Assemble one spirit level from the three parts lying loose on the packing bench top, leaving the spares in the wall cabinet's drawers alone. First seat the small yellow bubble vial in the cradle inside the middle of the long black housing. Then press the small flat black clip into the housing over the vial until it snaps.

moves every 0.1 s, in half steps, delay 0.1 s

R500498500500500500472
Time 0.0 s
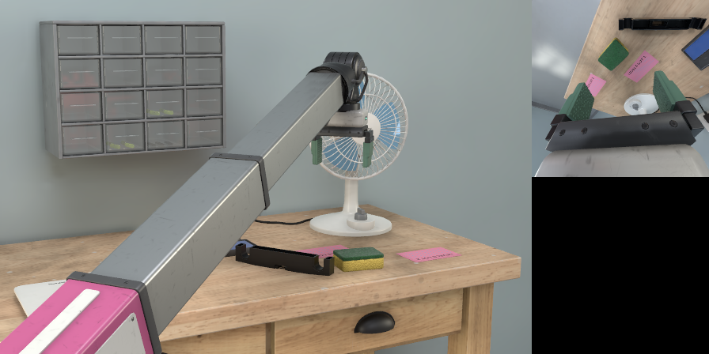C510 R537564649500600500405500532094e528523627

R492500496503500498500
R482500488509500496500
R456500472510488493500
R431500453506472491500
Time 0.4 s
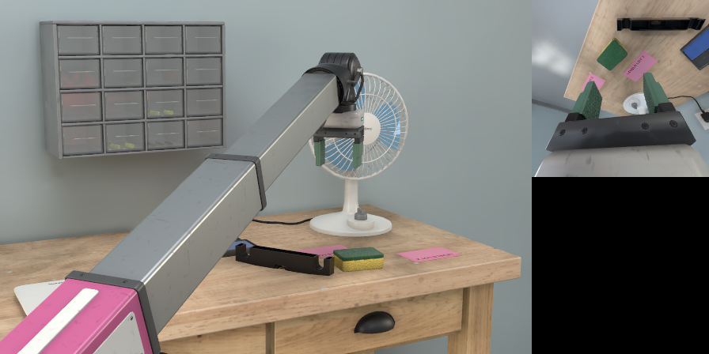C510 R533564646503600505404501529066e522523622

R409502439500452486500
R404508433498434480500
R408516435497422475500
R413524441497420471500
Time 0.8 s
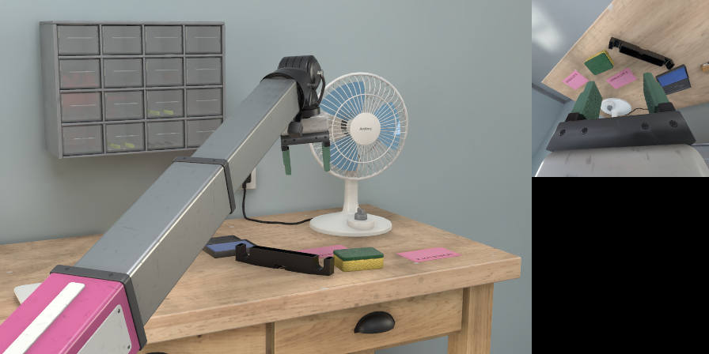C510 R514566633514599508402515486066e500526607

R421528450496420469500
R426528454494422467500
R431530458492422467500
R428532460488424465500
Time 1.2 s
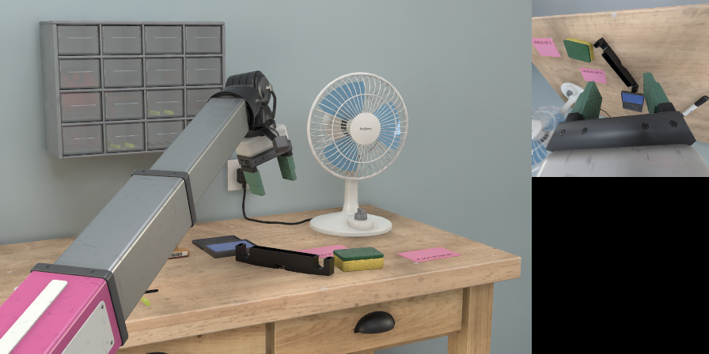C510 R500571624528595515425531442066e483532596

R428534463484426463500
R428532463481426459500
R425534462479428459500
R419538461476430458500
